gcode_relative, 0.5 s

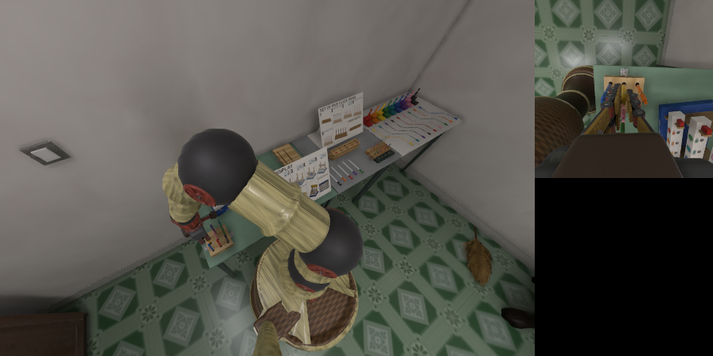R 398 247 138, 2 3 -100, 100 0 2, 9. Camera 35 153 969, 47 -33 -82, -58 -82 0

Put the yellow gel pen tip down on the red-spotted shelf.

G91 G1 X-1.0 Y-0.5 Z101.8 A0.0 B0.0 C0.0 S7.0
